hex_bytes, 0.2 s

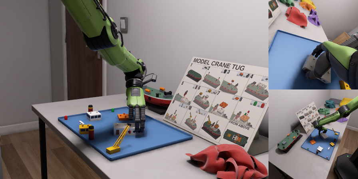R 24 363 1033, -1 100 -1, 6 -1 -100, 66, tips 15 6 124, 24 87 125, 6 87 125, -10 40 66. Base. Camera 397, 1 22 98, 100 -2 0

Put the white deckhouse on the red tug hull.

80680383782280A8024F6800800800800800800800800800800800800800800800
